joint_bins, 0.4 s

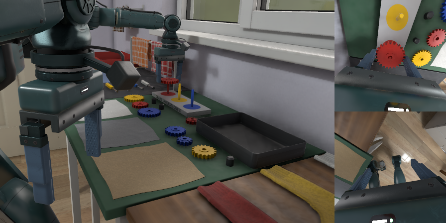R joints 89 39 -81 127 -86 97 -92, 334 -113 130, 0 0 -100, 0 -100 0, 110. L joints 82 100 -87 73 93 -87 -77, 276 689 79, 0 -1 -100, -77 -64 1, 75. Torso joints 265. Base. Camera 530 -422 327, -21 92 -32, 97 23 3

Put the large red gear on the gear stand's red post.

128 128 128 128 128 128 128 255 125 127 123 128 131 135 128 149 128 128 128 128
